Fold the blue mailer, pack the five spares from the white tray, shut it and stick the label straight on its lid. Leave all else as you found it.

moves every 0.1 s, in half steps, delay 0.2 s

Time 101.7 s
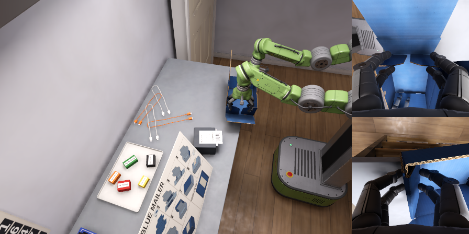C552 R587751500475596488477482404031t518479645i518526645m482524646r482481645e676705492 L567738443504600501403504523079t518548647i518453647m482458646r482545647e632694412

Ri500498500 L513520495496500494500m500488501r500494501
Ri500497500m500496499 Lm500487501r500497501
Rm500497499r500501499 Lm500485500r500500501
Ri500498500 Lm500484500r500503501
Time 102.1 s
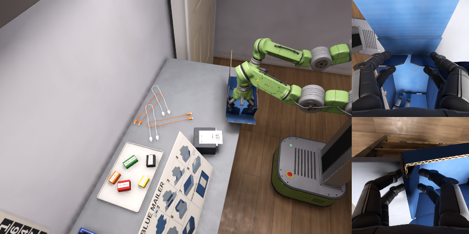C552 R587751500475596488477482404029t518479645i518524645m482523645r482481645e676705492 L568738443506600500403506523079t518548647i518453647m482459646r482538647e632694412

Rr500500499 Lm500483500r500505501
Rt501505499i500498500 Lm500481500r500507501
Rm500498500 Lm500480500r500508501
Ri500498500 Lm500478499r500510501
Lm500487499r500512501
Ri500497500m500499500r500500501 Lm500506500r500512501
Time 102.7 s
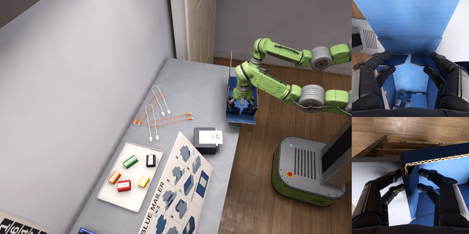C552 R587751500475596488477482404028t519479645i518523645m482523645r482481645e676705492 L568738443506600500403506523079t518548647i518453647m482445647r482540646e633694412

Rt500504498 Lt500498500i500501500m500501500r500503501
Ri500497499 L502518496497500497500t500493500i500507500m500507500r500496501
Rt499504498i500497499 L502520496498500499500t500489500i500512500m500509500r500495501
L503520497499500502500i500511500m500512500r500495501
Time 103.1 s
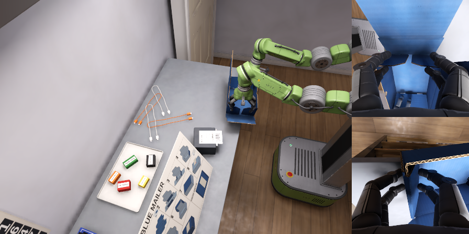C552 R587750500475596488477482404028t519479645i518523645m482523645r482480645e676705492 L568739443505600500403505523078t518547647i518453647m482443647r482541646e633695412

Rm500500499 L506520496499500502500t500496500i500505500m500514501r500496501
L506520496498500504500t500497500i500503500m500514501
Ri500497499 L505522498498500504500m500514501
Rm500501501 Lm500514501
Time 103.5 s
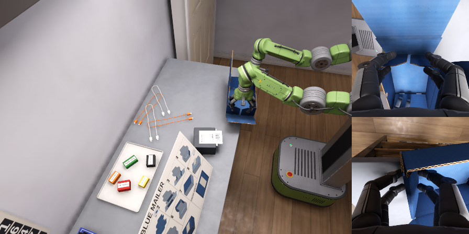C552 R587751500475596488477482404027t518479645i518523645m482523645r482481646e676705492 L568739443501600501403501523058t518537647i518463647m482449646r482539646e635697411

Rm500501501 Lm500514501
Lt500499500i500502500m500504501r500498501
Rt500503499m500499500 L502520494497500501500t500493499i500510499m500512501r500490500
Lt500486497i500520496m500523499r500481497
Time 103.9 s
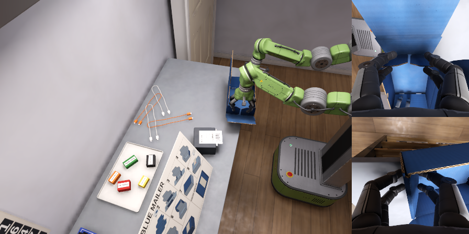C552 R587750500475596488477482404027t518479645i518522645m482524646r482481646e676705492 L568739443500600502403500523055t518535647i518464647m482451646r482537646e635697411

L504520495t500482496i500525493m500531497r500474494
L504520495t500506501i500492501m500515501r500503501
Li500484503m500512502r500513503
Rt500503500
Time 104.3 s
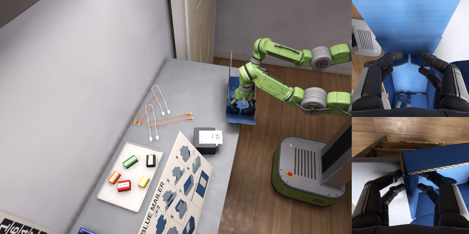C552 R587750500475596488477482404027t518479645i518522645m482523646r482481646e676705492 L568740443501600501403501523020t518520644i518485642m482464644r482518643e635698411

Lm500500504
Rt501503500 Lm500497504
Lm500493504
Rt500500501i500502501m500501501r500499501 Lm500490504
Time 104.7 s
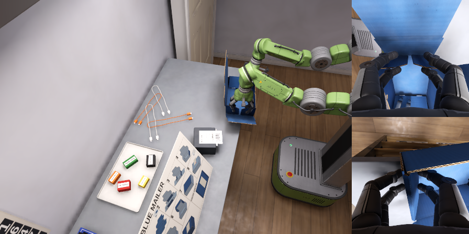C552 R586751500475596488477482404027t518479645i518522645m482523646r482481646e676705492 L568741443500600501403500523053t518535647i518466647m482474645r482534647e635698411

R502502501500498500500t500498501i500503502m500502501r500503501 Lm500489503
R502506505 Lm500488503
R503510508500498500500i500502501r500504500 Lm500487503
R503510508500496500500t500499500r500505500 Lm500487502
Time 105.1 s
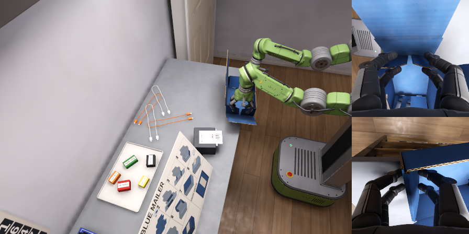C552 R587751500475596488478482404031t519478646i518525646m482525646r482481646e676705492 L568740443500600501403500523053t518535647i518465647m482471646r482535647e636698411

R503508508m500499500r500505500 Lm500488502
R503506508m500499500r500505500 Lm500490501
R503504508m500499500r500505500
R503504508m500499500r500505500
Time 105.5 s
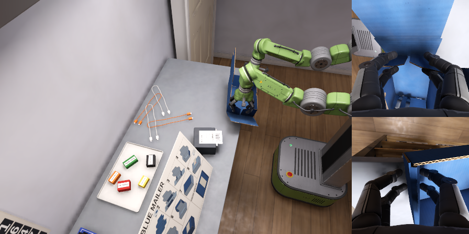C552 R587752501475596487480482404034t519477647i518527647m482528647r482486647e676706492 L568740442500600501403500523053t518535647i518465647m482465647r482535647e635698411

Ri500499500m500499500r500505500 Lm500490501
Rr500505500
Rt500502500i500495499m500495499r500503499
Rt500514495i500478493m500478493r500519489
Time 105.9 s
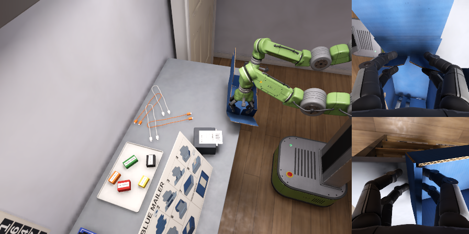C552 R587752502475596487480482404036t519477647i518529647m482531647r482491647e677706493 L568740442500600501403500523053t518535647i518465647m482464647r482535647e636698411

Rt500525489i500463484m500462484r500533478 Lm500492502
Rt500527486i500457478m500457478r500538471
Rt500517491i500463480m500461481r500537473 Lm500493502
Rt500514493i500465481m500464482
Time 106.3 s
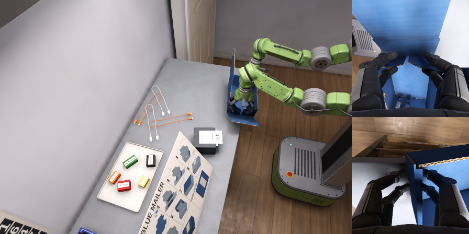C552 R587753502476596487479482404014t519491642i518520645m482523645r482494645e677706493 L568741443500600501403500523053t518535647i518465647m482464647r482535647e636698411

R500498500 Lt500501500
Lm500493501
L507502499t500498500i500503500m500501501r500498500
L512480498t500494499i500508499m500508499r500492499
L516458503500496500500t500487497i500518496m500519496r500481496
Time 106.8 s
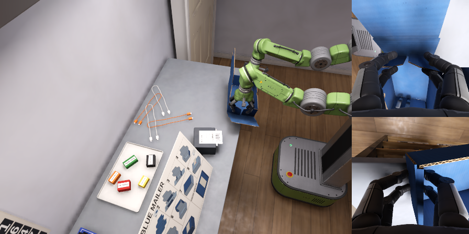C552 R587753502476596488479482404011t519491641i518519645m482522645r482495644e676706493 L568740442500600501403500523053t518535647i518465647m482464647r482535647e636698411

L521450513506478500500t500499500i500500501m500502499r500499500
L523460527511460500500i500495501m500497501
L520474530512458498500i500491502m500492502
hold
